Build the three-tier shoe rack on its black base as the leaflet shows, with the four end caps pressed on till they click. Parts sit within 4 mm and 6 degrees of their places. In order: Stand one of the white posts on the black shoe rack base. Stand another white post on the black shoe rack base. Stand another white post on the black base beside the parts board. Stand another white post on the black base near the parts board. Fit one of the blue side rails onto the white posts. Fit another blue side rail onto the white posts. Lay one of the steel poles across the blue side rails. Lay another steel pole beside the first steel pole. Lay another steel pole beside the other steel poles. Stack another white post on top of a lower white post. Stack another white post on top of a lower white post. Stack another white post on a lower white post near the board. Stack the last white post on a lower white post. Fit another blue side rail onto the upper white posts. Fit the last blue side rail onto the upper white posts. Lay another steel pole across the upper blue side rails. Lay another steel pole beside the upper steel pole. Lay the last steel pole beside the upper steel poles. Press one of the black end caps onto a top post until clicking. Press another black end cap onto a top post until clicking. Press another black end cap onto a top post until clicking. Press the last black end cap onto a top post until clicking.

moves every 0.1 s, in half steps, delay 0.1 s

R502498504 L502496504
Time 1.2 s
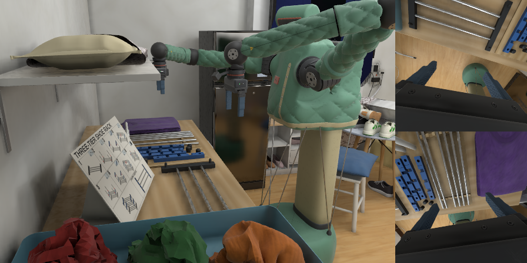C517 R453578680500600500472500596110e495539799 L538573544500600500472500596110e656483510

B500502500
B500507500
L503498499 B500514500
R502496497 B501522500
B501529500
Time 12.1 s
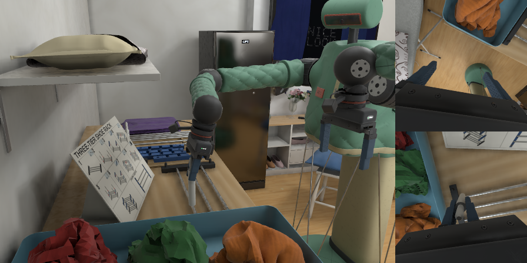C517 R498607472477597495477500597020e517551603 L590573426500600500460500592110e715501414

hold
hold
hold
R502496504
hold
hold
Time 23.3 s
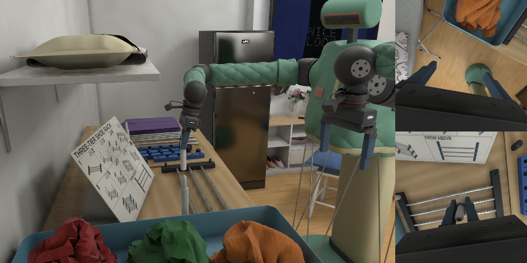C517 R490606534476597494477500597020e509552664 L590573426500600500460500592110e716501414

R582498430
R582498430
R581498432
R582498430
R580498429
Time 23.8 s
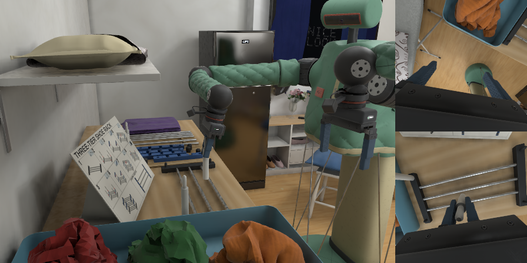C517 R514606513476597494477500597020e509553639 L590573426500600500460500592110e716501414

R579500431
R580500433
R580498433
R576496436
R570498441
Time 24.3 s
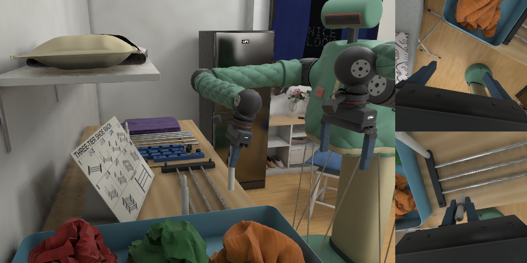C517 R535607493476597494477500597020e513553616 L590573426500600500460500592110e715501414

R558498450
R540498467
R523496484
R511496495
R504496501
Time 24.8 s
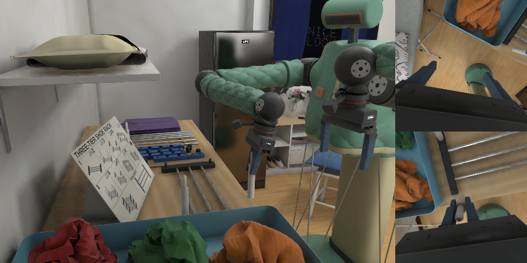C517 R546607483476597494477500597020e516553606 L590573426500600500460500592110e715501414

hold
hold
R502498501
hold
hold
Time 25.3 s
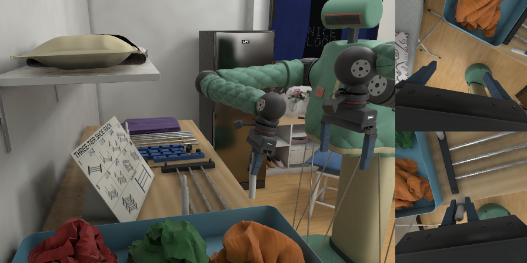C517 R546607483476597494477500597020e516553605 L590573426500600500460500592110e715501414

hold
R498496496
R493496485
R484500470
R480506462500502500500
R482512466
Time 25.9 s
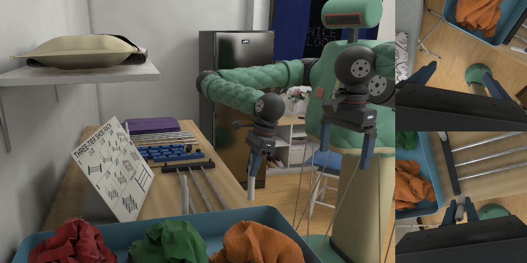C517 R544608478477597494477500597020e518553600 L590573426500600500460500592110e715501414

R487518477
R494520491
R497520501
R501518503
R502518504
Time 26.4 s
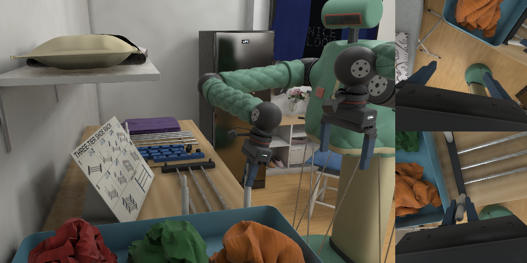C517 R541613473476597495478500597020e519555598 L590573426500600500460500592110e715501414

R503518502
R502514501502500501500
hold
hold
hold
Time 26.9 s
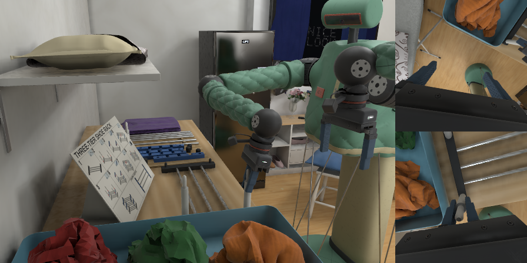C517 R541617473476597495478499597020e520557597 L590573426500600500460500592110e715501414

R501498503500500500522
hold
hold
hold
hold
hold
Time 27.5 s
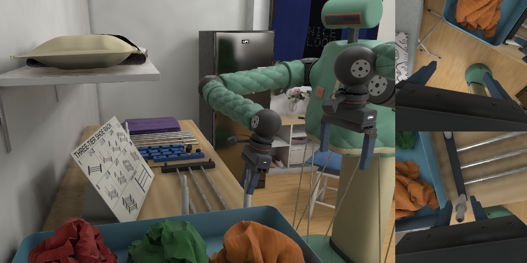C517 R541618473476597495478499597042e520558598 L590573426500600500460500592110e715501414

hold
hold
hold
R502486504
R501472503
R488460499e503492492
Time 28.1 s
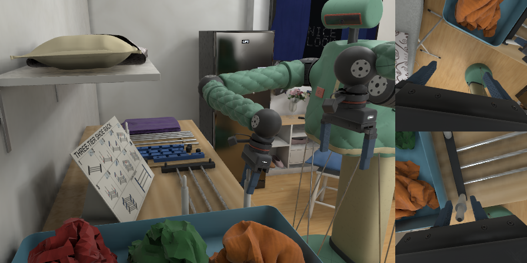C517 R541617473476597495478499597042e519557598 L590573426500600500460500592110e715501414

R474456499e503494492
R452454503e499488502
R435454514
R424462537
R423472559
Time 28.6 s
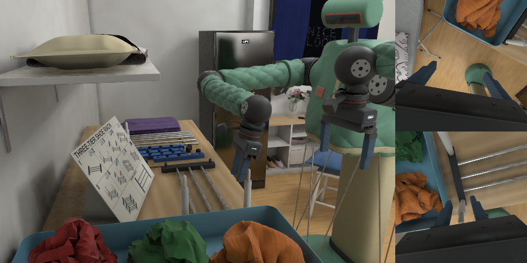C517 R531606474476597496478499597042e518552601 L590573426500600500460500592110e715501413

R422480578
R427486586
R431490591
R433494590
R435496591
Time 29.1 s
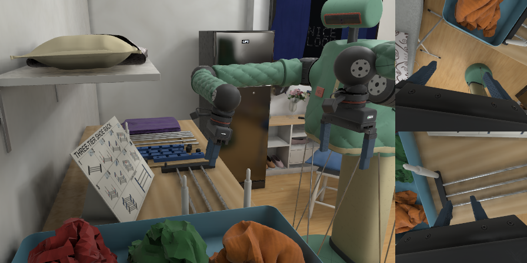C517 R511602494476597495478499597042e511549623 L590573426500600500460500592110e715501414

R435496591
R437496592498500499500
R436498594
R437498592e498514574
R437498592 Le487512494
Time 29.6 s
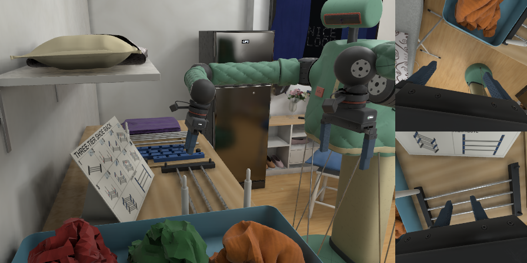C517 R493602518477597494477500597042e508549649 L590573426500600500460500592110e716501413

R437498592
R436498594
R434494596
R437498595
R437498592
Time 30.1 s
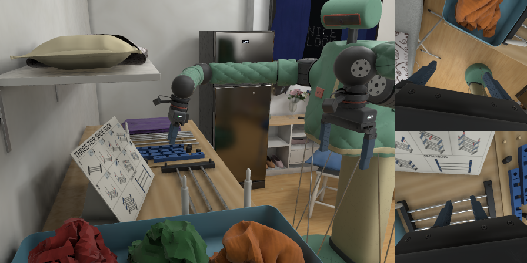C517 R474602546477597494477500597042e510551676 L590573426500600500460500592110e716502414

R437498592
R437498592
R437498592e514498553
R436498594
R434496596
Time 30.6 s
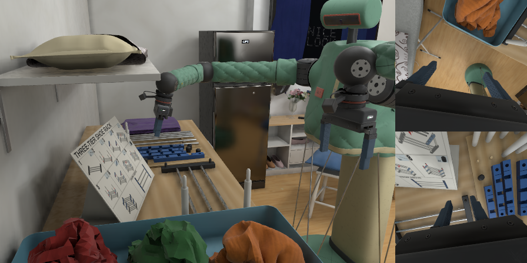C517 R458602568477597494477500597042e514551691 L590573426500600500460500592110e716502414

R436498594
R438498591499498502500
R437498592
R438498594
R442496584
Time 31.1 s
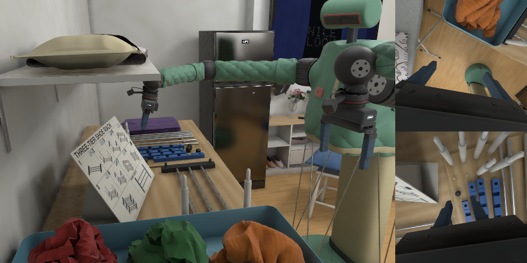C517 R438602596476597494476501597042e520551708 L590573426500600500460500592110e716501414

R451496571
R470496547
R481496531
R493496514
R498496506
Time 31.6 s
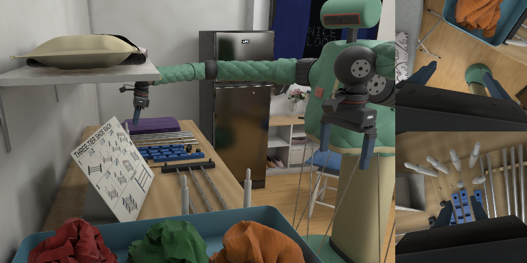C517 R429602610476597494477501597042e522552712 L590573426500600500460500592110e716502414

R501498503
hold
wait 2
R497506501
R489518498
R476534493
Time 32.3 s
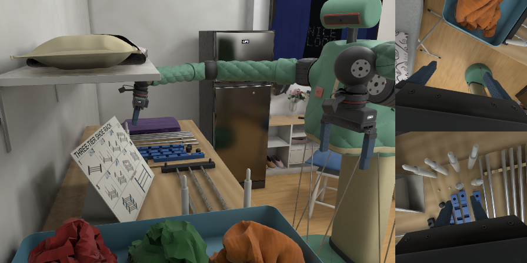C517 R427604610476597494477501597042e522552711 L590573426500600500460500592110e716502414

R462546491501500498500
R461548493
R467542495502502501500
R483534500
R494532501
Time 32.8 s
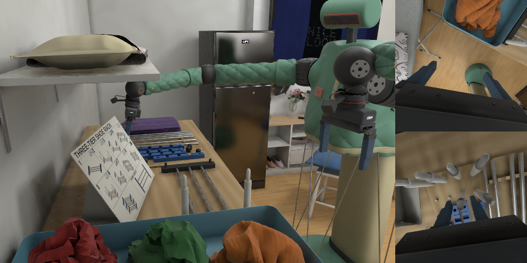C517 R418616608477597495477499597042e519557703 L590573426500600500460500592110e716501414

R502526504e494514484
R502520504e496506488
R501510503e496504488
Re494510484
hold
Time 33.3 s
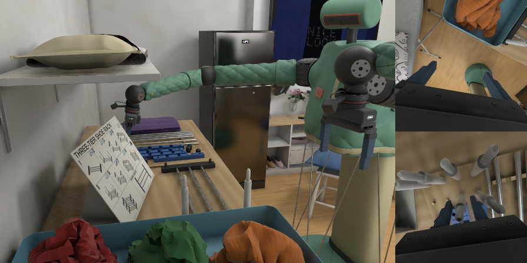C517 R418621608476597495477499597042e519559703 L590573426500600500460500592110e716502414

R502498501500500500460
R502496501500500500460
R501496503498500499466
hold
R502496504499500502500
